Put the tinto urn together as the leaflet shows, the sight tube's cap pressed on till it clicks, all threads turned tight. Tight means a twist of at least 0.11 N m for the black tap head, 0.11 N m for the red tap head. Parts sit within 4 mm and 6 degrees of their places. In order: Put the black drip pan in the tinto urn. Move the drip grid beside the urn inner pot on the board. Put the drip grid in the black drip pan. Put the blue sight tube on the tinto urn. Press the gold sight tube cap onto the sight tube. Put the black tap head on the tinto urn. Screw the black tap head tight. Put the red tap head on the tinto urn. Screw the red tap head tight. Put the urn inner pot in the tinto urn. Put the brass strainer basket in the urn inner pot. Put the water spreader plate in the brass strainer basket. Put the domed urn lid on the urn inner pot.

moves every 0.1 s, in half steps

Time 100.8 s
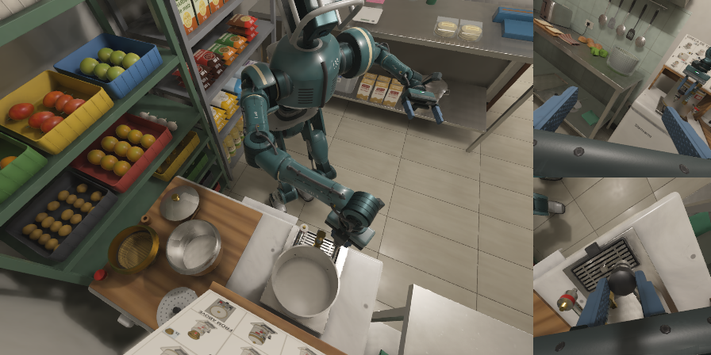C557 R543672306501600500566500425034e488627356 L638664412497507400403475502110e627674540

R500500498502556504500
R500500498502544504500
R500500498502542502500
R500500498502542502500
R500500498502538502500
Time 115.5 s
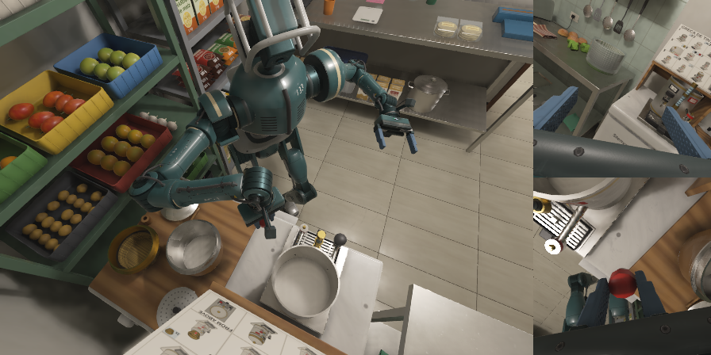C557 R488662317500600500412500453035e420630326 L604664379497507400403475501110e592674507

R600498511500432500500e590472478
R592506510500436498500e581486483
R582516507500440498500
R558524504500454498500
R538526501500468498500
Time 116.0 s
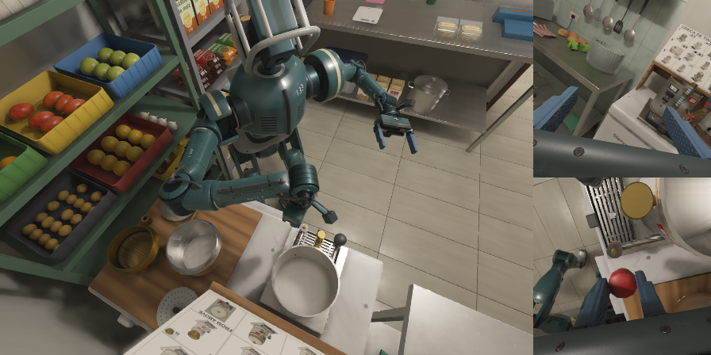C557 R514664319500600500456500410035e441627322 L604664379497507400403475501110e592674507

R516518499500484498500
R504506500500494500500
R500500500
hold
hold
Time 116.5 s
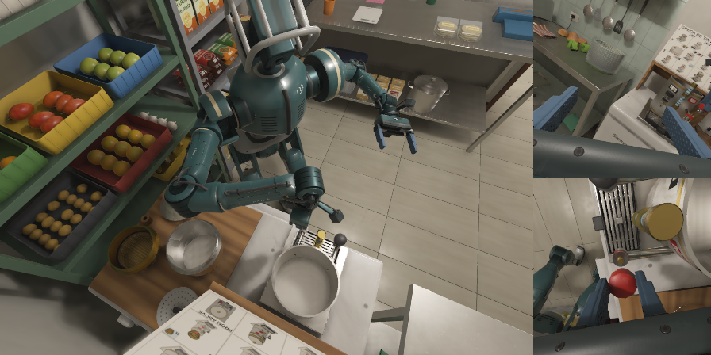C557 R516666319500600500462500407035e442628322 L604664379497507400403475501110e592674507

R502502498
R506506498
R508508497
R508508497
R508506497
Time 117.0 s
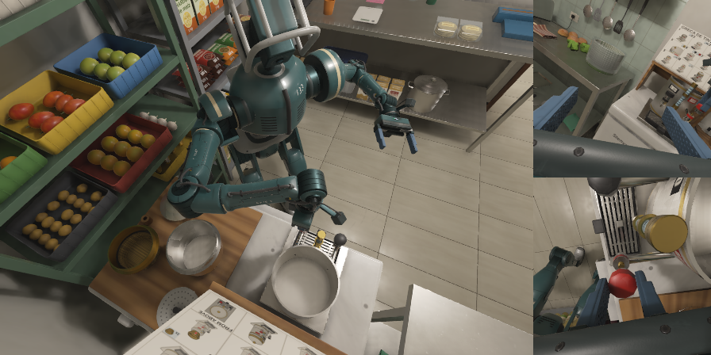C557 R518668318500600500462500407035e444629321 L604664379497507400403475501110e592674507

R510506497
R510506497
R508508497
R504508498
R500510500
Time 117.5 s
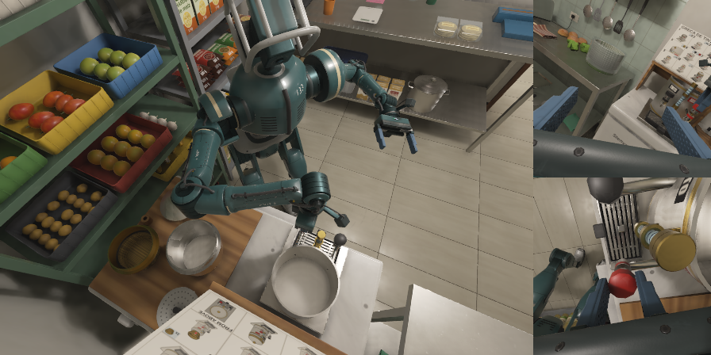C557 R520670318500600500462500407035e446630321 L604664379497507400403475501110e592674507

R500512500
R500512500
R500512500
R500510500
R500500500
hold
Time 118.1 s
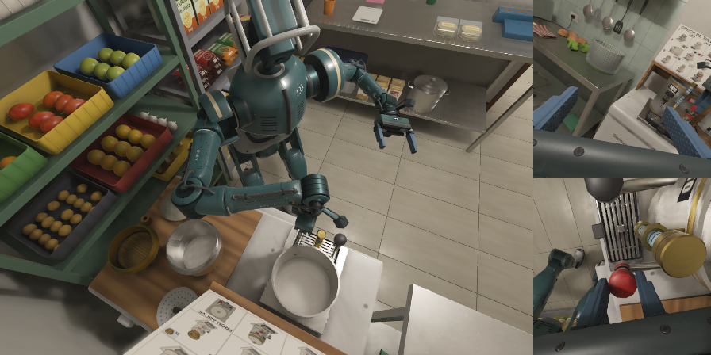C557 R519672317500600500462500407035e446631321 L604664379497507400403475501110e592674507

hold
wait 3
R502500500500546500500
R502500500500592500500
R502500500500612500500e496490502
R502500502500614502500
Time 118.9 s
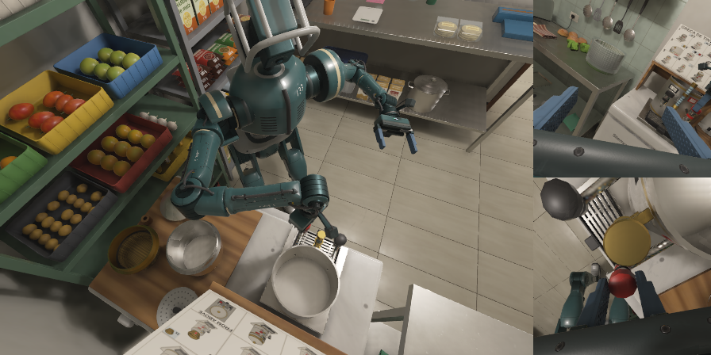C557 R519672317500600500421501439035e445630321 L603664379497507400403475501110e592674506

R502500502500616502500
R504500502500614502500
R504500504500614502500e506492500
R506500504500612502500
R506500504502614504500e504484502
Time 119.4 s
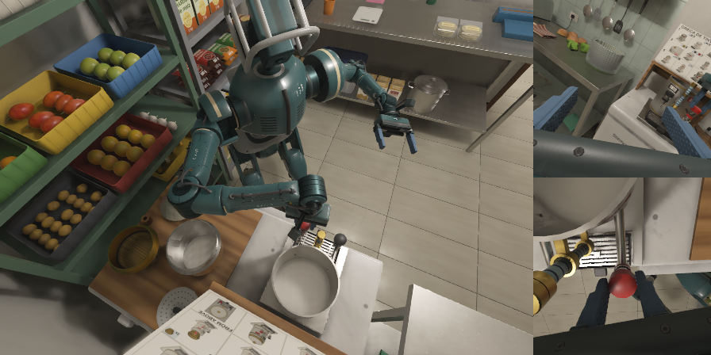C557 R519672317501600500408501538035e444629321 L603664379497507400403476501110e592674506

R508500503502614504500
R508500503502614502500
R510500503502612502500
R510500503502614502500e504486502
R510500501502614500500
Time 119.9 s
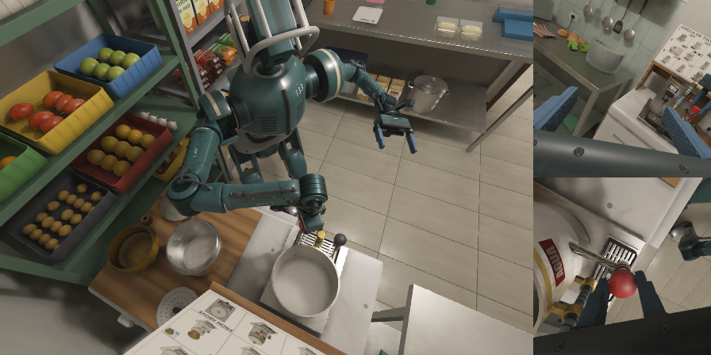C557 R518672318499600500487500599035e444626322 L603663379497507400403476501110e592674506

R510500501500614500500
R510500499500616500500
R510500497500614500500e502488502
R510500497498614500500e502488502
R510500497498616500500e504488502
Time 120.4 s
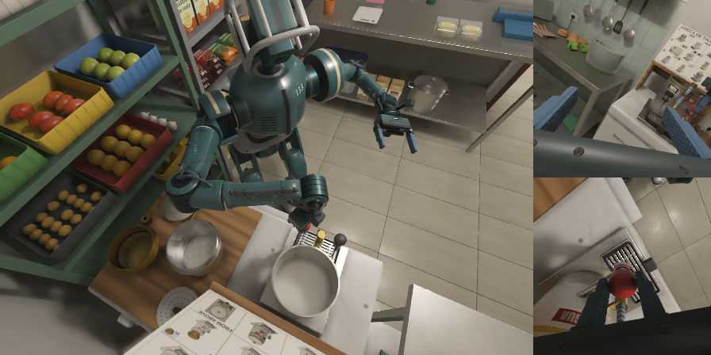C557 R518672318499600502579500562034e444623322 L603663379497507400403476501110e592674507

R508500495496614500500e500484504
R508500495496614502500
R506500494496616502500
R506500494498614502500
R504500494498614504500e506482504
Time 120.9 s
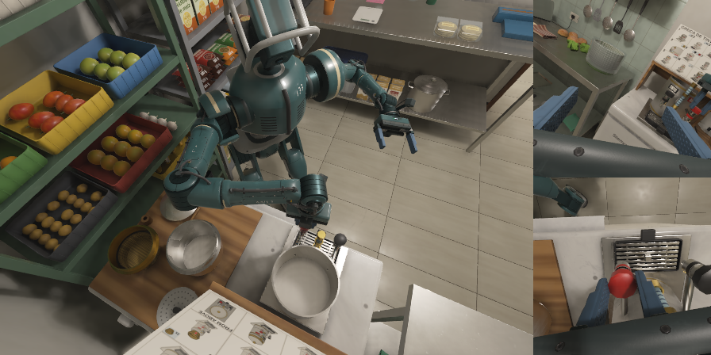C557 R519672318501600502593499463035e444621323 L603664379497507400403475501110e592674507

R504500494498616504500
R502500494500606504500
R502500496500568504500
hold
hold
